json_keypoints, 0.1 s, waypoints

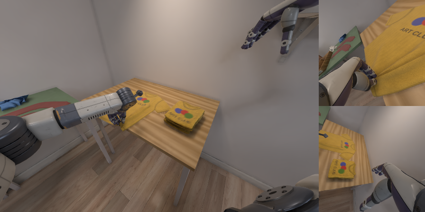R 386 -491 416, 0 0 -100, 100 0 0, 96, tips 15 -12 123, 21 106 124, 4 106 125, -13 107 122, -28 104 102. L 631 14 35, 0 0 -100, -81 -58 0, 0, tips 15 -37 125, 22 -52 126, 5 -52 125, -13 -47 122, -28 -49 109. Base. Head -21 36. Camera 132 -31 462, 76 -29 -58, -35 -94 0
{"right": {"points": [385.8, -491.4, 536.0, 327.8, -491.4, 416.0, 443.8, -491.5, 416.0], "thumb": [15.0, -12.0, 123.1], "index": [21.1, 105.6, 124.2], "middle": [4.0, 106.3, 125.3], "ring": [-12.5, 106.7, 121.6], "little": [-28.1, 104.4, 102.2]}, "left": {"points": [630.9, 14.3, 155.1, 622.9, 8.5, 35.1, 639.3, 20.2, 35.1], "thumb": [14.8, -36.9, 124.8], "index": [21.7, -52.0, 126.0], "middle": [5.5, -51.9, 125.5], "ring": [-12.6, -46.8, 121.5], "little": [-28.0, -48.8, 109.3]}, "base": [0.0, 0.0, 0.000], "head": [-0.359, 0.621]}

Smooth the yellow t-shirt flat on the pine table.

{"right": {"points": [385.7, -491.2, 536.1, 327.7, -491.3, 416.1, 443.7, -491.3, 416.1]}, "left": {"points": [630.8, 7.6, 155.1, 623.2, 1.4, 35.0, 639.6, 13.1, 35.1], "thumb": [20.2, -76.4, 103.8], "index": [18.8, -30.2, 115.3], "middle": [5.2, -41.5, 119.7], "ring": [-12.5, -48.2, 121.1], "little": [-27.9, -49.5, 109.3]}, "base": [0.0, 0.0, 0.008], "head": [-0.369, 0.618]}
